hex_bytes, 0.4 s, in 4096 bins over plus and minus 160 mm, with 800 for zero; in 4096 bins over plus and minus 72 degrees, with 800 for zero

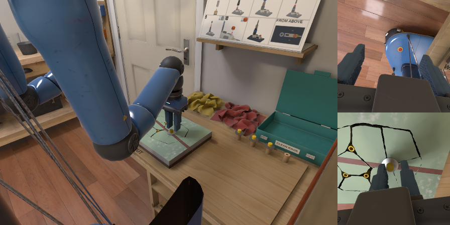R 1 437 651, 0 100 0, 80 0 -60, 24. L -321 406 850, 0 100 0, 78 0 -63, 94. Base. Camera 1318, -2 50 86, 100 4 0

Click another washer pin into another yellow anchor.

9A1C1C7EC800800800BDB800800800800800800000800800800
